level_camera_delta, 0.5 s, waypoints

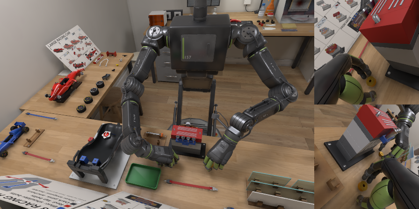R -29 733 405, 11 99 -6, 99 -10 14, 34, tips 15 21 124, 24 70 125, 7 70 125, -10 40 66, -22 40 58. L 165 732 389, -8 99 -7, 77 11 62, 34, tips 15 -20 125, 24 -70 125, 7 -69 125, -10 -41 64, -22 -39 59. Base. Camera 751, -7 68 73, 99 10 0

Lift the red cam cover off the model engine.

R498375528473522505498t499503500i500500500m500500500r500500500l501499501 L497417537533467541536t500516500i500481500m500480500r500501501l500500501 B500500500
